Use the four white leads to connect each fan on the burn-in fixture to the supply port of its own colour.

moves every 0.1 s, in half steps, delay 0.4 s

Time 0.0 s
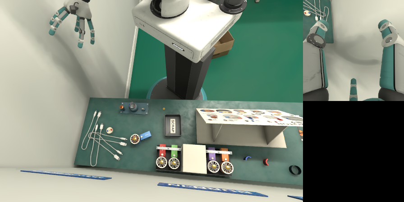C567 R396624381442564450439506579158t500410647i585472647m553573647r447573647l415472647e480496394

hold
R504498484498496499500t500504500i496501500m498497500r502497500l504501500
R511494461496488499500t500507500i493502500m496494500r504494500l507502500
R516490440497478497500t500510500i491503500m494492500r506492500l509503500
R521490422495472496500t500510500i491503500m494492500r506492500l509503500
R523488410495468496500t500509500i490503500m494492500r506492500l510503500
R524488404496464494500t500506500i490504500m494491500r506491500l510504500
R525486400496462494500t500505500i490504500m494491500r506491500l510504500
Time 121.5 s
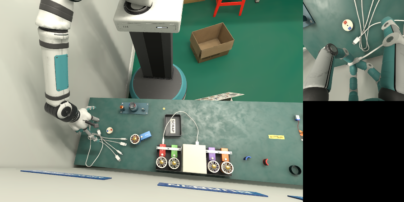C567 R395689296499600498405498467010t500488632i590470645m507511632r492511632l410471645e432559368

R506412513499450504500
R504412512499452504500
R504412512499452504500
R503412514498450506500
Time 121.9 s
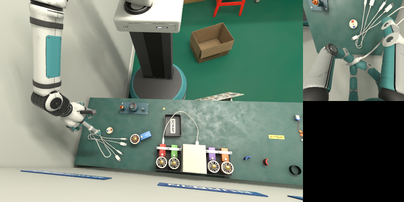C567 R397672297498600497421496439010t500488632i590470645m507511632r492511632l410471645e436551373

R505412515498450506500i499501500m499497498r501496498l501500500
R505412515498452506500
R504414512497452507500
R504414512496452509500
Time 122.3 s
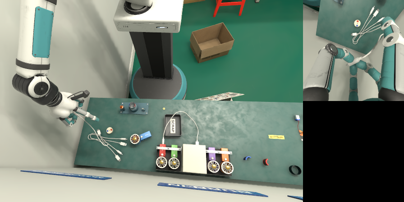C567 R398651299496600494453493412010t500488632i590470645m507511632r492511632l410471645e441539385

R506412513498452510500
R506412513498452510500
R505416515498452510500
R504422523499452508500
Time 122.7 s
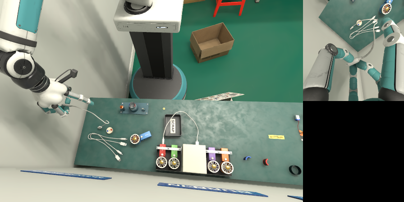C567 R399632302494599489489489401010t500488632i589471645m508511632r492510632l411471645e446532394

R504444543504452506500
R506468565511452504500
R509488584514452502500
R510498593515454500500
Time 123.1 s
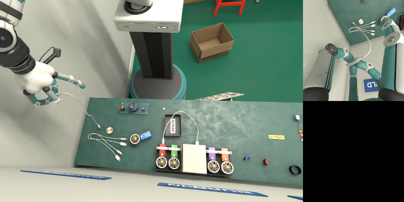C567 R400616304491599485521487403010t500488632i589471645m508511632r492510632l411471645e450529401

R511502597516454498500
R511502597517454496500
R511502597516456493500
R509506596514458493500
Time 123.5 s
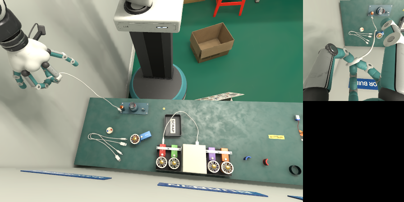C567 R401608316493599488555494417010t500488632i589471645m508511632r492510632l411471645e454525411

R505520588511460494500
R502540576509466495500
R493566549503478497500
R486584524497488501500
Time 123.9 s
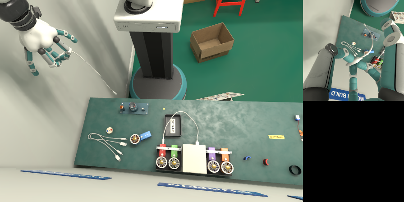C567 R404609337498600498580500440010t500488632i589471645m508511632r492510632l411471645e459522422

R484594508495492502500
R485592500495494502500
R488588482497494503500
R492580462497496501500
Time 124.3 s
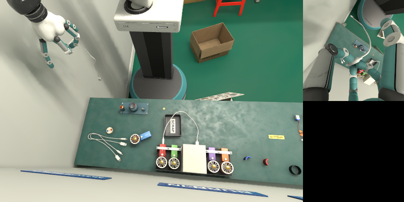C567 R403620354501600503593500462010t500488632i589471645m508511632r492510632l411471645e461522427

R495574444497496501500
R497566432
R498562430
R496562429497498501500
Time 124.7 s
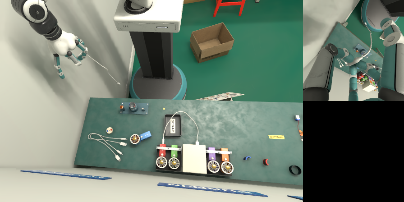C567 R401638353500600500594500466010t500488632i589471645m508511632r492510632l411471645e456523421

R498562430
R498562430495500502500
R498562430492500503500
R497562432492500503500
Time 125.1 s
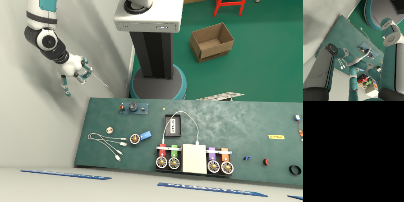C567 R400653339500600499595500468010t500488632i589471645m508511632r492510632l411471645e446528405

R497562432492500503500
R497562432492502503500
R498562430491502505500
R497562432490502504500
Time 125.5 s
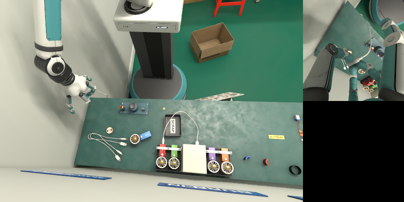C567 R399667323499600497595500469010t500488632i589471645m508511632r492510632l411471645e440537390

R499562433488502504500
R497562432490502504500
R497562432490502503500
R496564434
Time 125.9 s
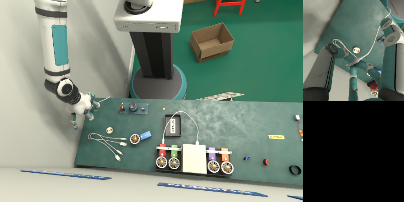C567 R399682307496600492595501468010t500488632i589471645m508511632r492510632l411471645e436548377

R494568439501500498500
R492570445509500495500
R492566449512500492500
R494560457512500492500
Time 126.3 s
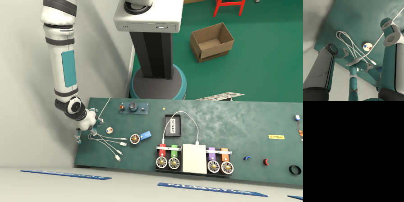C567 R398696292494599485594501467010t500488632i589471645m508511632r492510632l411471645e433561366

R494550467511500494500
R493540475508500497500
R492528488506500500500
R490518498506502502500t500505496m500496498
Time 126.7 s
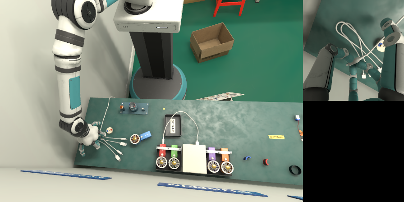C567 R397711279497600491594499467010t500488632i589471645m508511632r492510632l411471645e431582356

hold
hold
hold
hold
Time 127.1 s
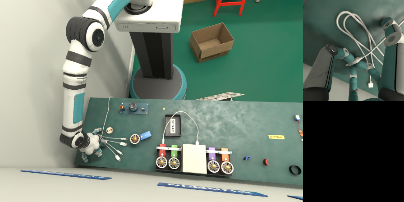C567 R396720273500600499594499467010t500488632i591472644m508511632r492510632l411471645e430601352

hold
hold
hold
hold
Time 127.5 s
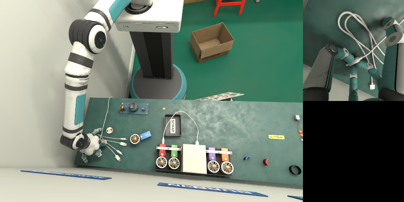C567 R395721273499600500594501466010t500488632i592472643m508510632r492510632l411473645e430602352

Rt500503498i497499501m499498499r501498499l500499500
Rt500501500i499500501m500499500r500499500
Rt500499500i499500500m501500500r499500500l499500500
Ri499500500m501501500r499500500l499500500
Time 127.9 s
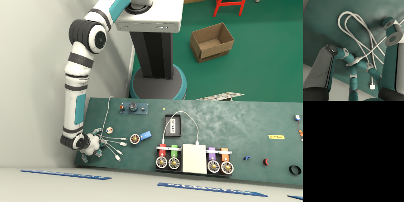C567 R395721273499600500594501466010t500488632i593472643m508510632r492510632l411473645e430602351

Rt500499499i499500500r499501499l499500500
Rt500499499l500499500
Rt500497500i500499501m502503500r498503500l498498499
Rt500493500i505496497m504506500r496506500l491496495
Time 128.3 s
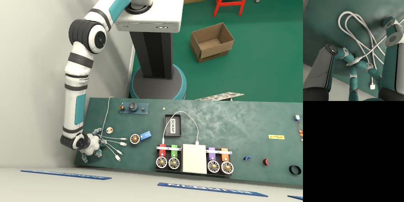C567 R395721273498600499594501466011t500487633i593472643m508511632r492511632l412473645e430602352

Rt500490500i511493493m506508500r494508500l486494492
Rt500489500i512492491m507510500r493509500l482492488
R498504506t500489501i515492489m507510501r493510501l478491483
Rt500490504i512494490m506509504r493509504
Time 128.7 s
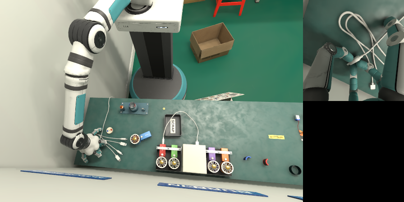C567 R395721273498600499594501466014t500485632i594473642m509512632r491512632l412473646e430602352

Rt500493504i507498494l492497493
Ri502501499l499500500
R501498503i500501500m502503502l502501502
Rr500501501
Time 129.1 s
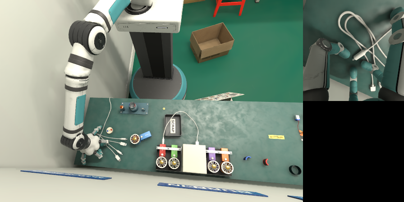C567 R395722273499600500594501466042t500471633i609464632m517523633r483523632l390464631e430603352

Ri501500499l501501501
R501496503m502503502
R501492503t500499500
R499482502m502503501
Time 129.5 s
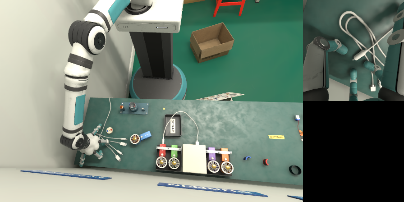C567 R395722273500600500594500466052t500466636i612463630m520527635r480528635l387463629e430603352

R501470503m500500499
R501456509
R502442516m499499499l496499496
R501436524
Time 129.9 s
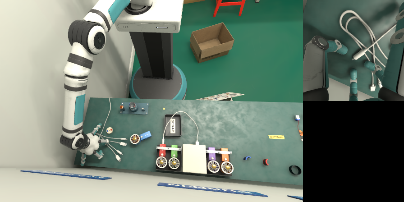C567 R395721273500600500594500466054t500465636i613463629m521529637r480528636l390464632e430602352

R502440527l498499498
R501462520l498499498
R501486509l497499497
hold
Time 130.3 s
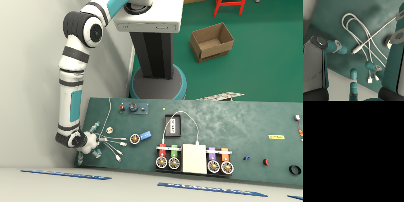C567 R395713275499600499594500466055t500465636i613463629m521529636r480528636l390464631e430593353

Rl498499498
Rl498499498
hold
Rl500500499
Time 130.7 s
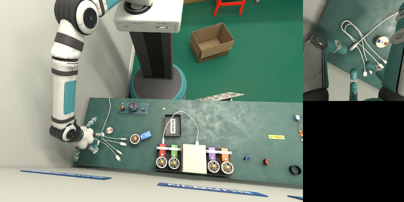C567 R395705279499600500594500466055t500465636i613463629m521529636r480528636l389464631e430584355

hold
hold
hold
Rl500500501
